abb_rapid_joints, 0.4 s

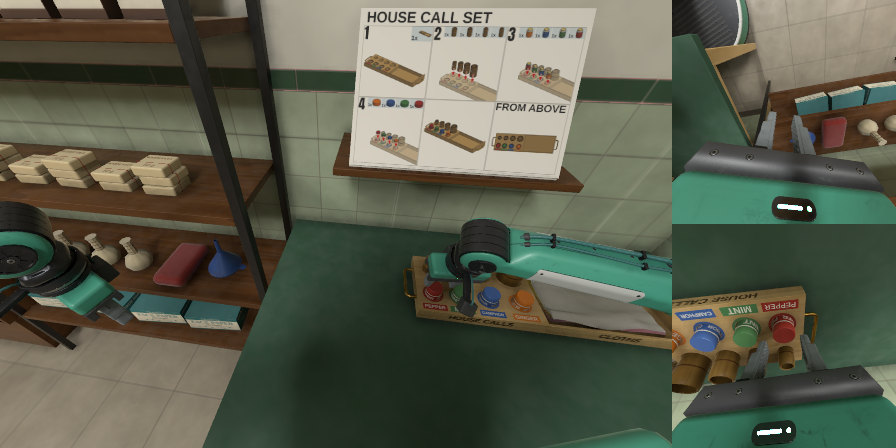R joints 66 70 -75 133 59 -84 75, 478 -309 918, 35 -6 -94, 19 98 1, 47. L joints 111 76 -107 132 90 -84 19, 438 339 1000, 13 -1 -99, 59 81 7, 24. Torso joints 615. Base. Head -8 40. Camera 138 -11 1416, 76 -11 -64, -14 -99 0
T_ROB_R: MoveAbsJ [66.3,69.5,-75.1,133.4,59.3,-84.0,74.9], vmax, fine, tool0;
T_ROB_R: g_MoveTo 47.1;
T_ROB_L: MoveAbsJ [110.6,76.0,-106.8,131.9,89.9,-84.2,19.3], vmax, fine, tool0;
T_ROB_L: g_MoveTo 23.8;
Set_torso [615.5];
Set_base [0.0,0.0,0.0];
Set_head [-8.0,40.0];

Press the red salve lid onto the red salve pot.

T_ROB_R: MoveAbsJ [66.9,71.8,-74.2,134.4,61.6,-84.2,73.6], vmax, fine, tool0;
T_ROB_R: g_MoveTo 57.1;
T_ROB_L: MoveAbsJ [110.7,76.1,-106.8,131.9,89.9,-84.3,19.8], vmax, fine, tool0;
T_ROB_L: g_MoveTo 41.8;
